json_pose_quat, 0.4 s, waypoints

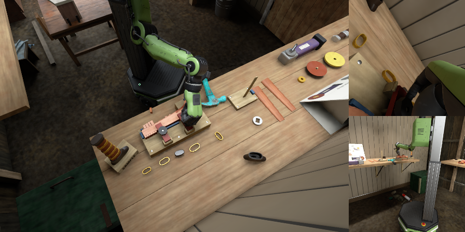R 496 -645 916, -34 -32 -89, 69 -72 0, 17, tips 15 24 124, 16 68 124, 6 44 70, -10 41 62. Base. Camera 579 -959 1623, -17 40 -90, 93 38 -1
{"arm": {"position": [0.496, -0.645, 0.916], "rotation": [0.087, 0.902, 0.361, -0.221], "gripper": 0.017, "thumb": [0.015, 0.024, 0.124], "index": [0.016, 0.068, 0.124], "middle": [0.006, 0.044, 0.070], "ring": [-0.010, 0.041, 0.062]}, "base": [0.000, 0.000, 0.000]}

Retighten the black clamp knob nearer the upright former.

{"arm": {"position": [0.497, -0.646, 0.916], "rotation": [0.019, 0.981, 0.161, -0.111], "gripper": 0.001, "thumb": [0.022, 0.067, 0.104], "index": [0.022, 0.029, 0.105], "middle": [0.006, 0.044, 0.065], "ring": [-0.010, 0.041, 0.057]}, "base": [0.000, 0.000, 0.001]}
